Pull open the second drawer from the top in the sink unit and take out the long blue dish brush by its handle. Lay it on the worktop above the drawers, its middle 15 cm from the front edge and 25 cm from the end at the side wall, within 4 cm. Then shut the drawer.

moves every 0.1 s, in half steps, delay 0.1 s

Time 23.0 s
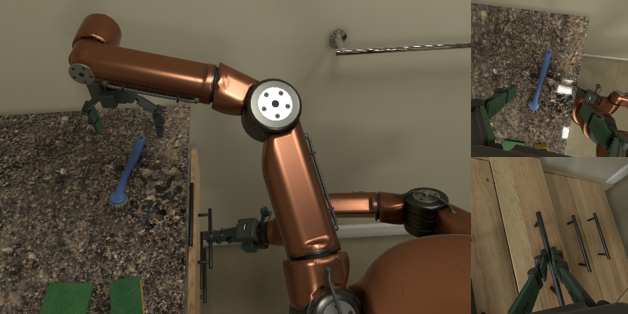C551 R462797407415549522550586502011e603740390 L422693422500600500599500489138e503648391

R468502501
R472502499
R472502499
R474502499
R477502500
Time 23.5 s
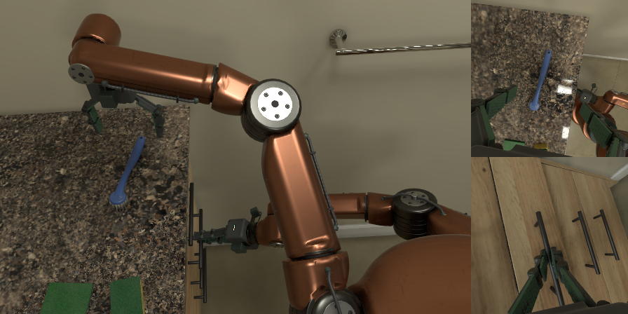C551 R455797406415549522550586502011e594736387 L422693422500600500599500489138e503648391

hold
hold
R500502500
hold
hold
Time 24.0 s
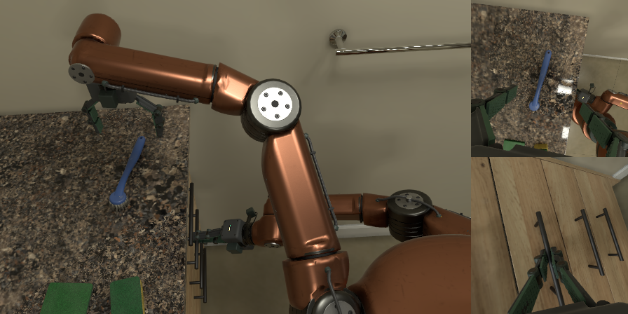C551 R452797406415549522550586502011e590735385 L422693422500600500599500489138e503648391

R500500500
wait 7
R500500500500500500529
hold
R500500500
R503500501
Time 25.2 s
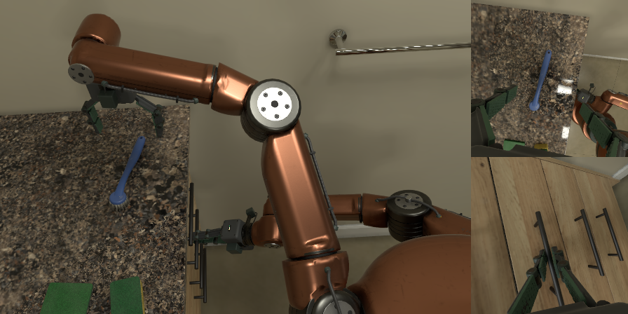C551 R452797406416549522550586502018e590735385 L422693422501600500599499489138e503648391

hold
hold
hold
hold
R502498499500500500516
R513492495
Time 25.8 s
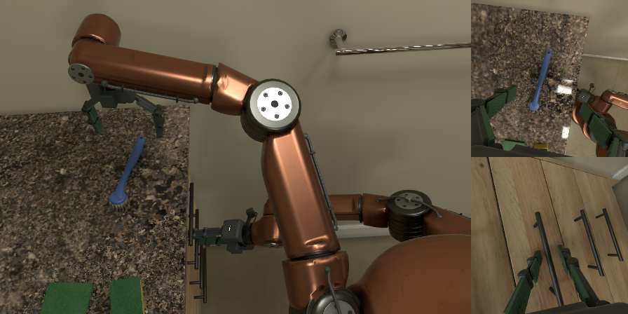C551 R453797406416549522550586502040e590735385 L422693422500600500599499489138e503648391

R533482491500500500532
R554468485
R571458484500500500537
R580450480
R584448479500500500536
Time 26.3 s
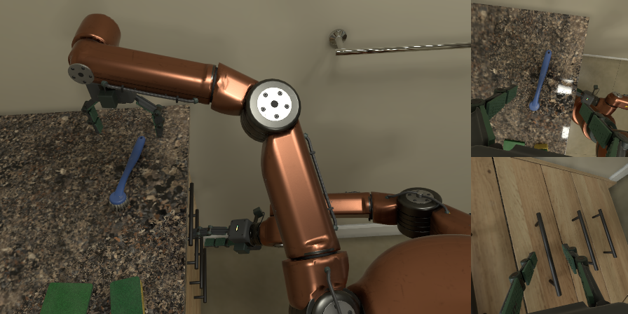C551 R459793405416549522550586502068e600738390 L422693422501600500599499489138e503648391

R588448478
R588450478500500500534
R585452476
R583454477500500500534
R573460479
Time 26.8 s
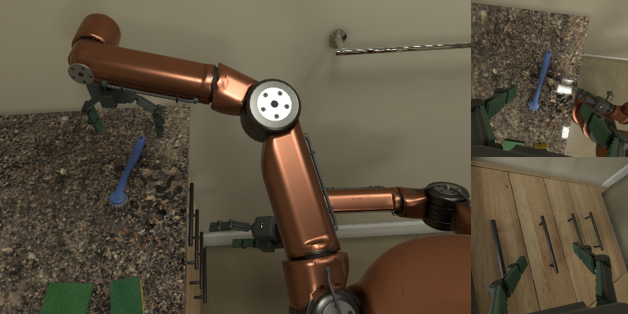C551 R476783400416549522550586502112e619742397 L422693422501600500599499489138e503648391

R560466483
R538478489
R521488493
hold
hold
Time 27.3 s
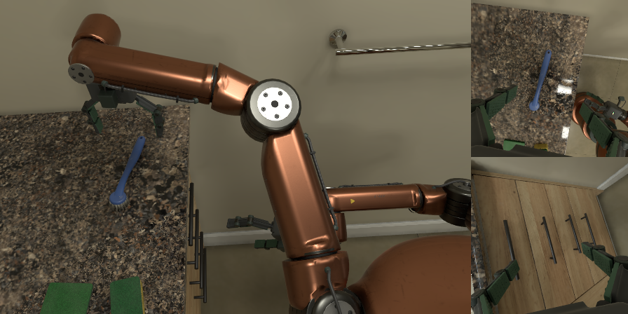C551 R487777397415548523550586502137e629742399 L422693422501600500599499489138e503648391

hold
hold
hold
hold
hold
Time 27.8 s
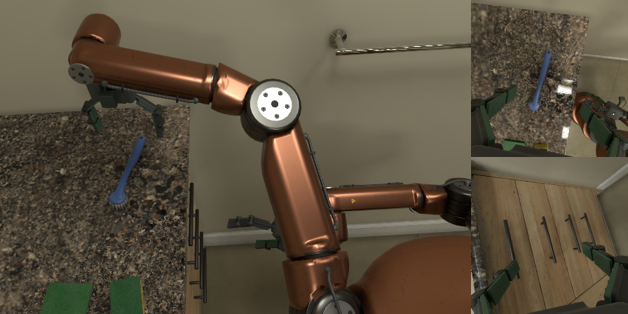C551 R488777397416549522550586502137e629742399 L422693422500600500599499489138e503648391

hold
hold
hold
hold
hold
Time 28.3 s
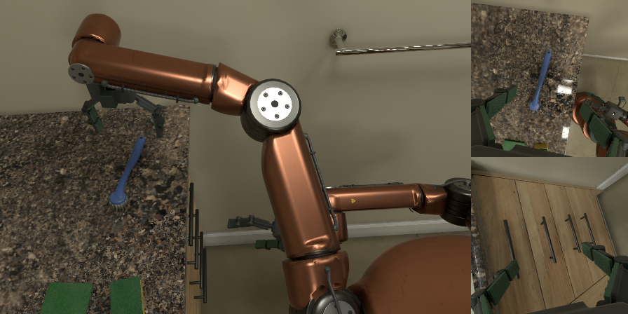C551 R488777397416549522550586502137e629742399 L422693422500600500599499489138e503648391

done
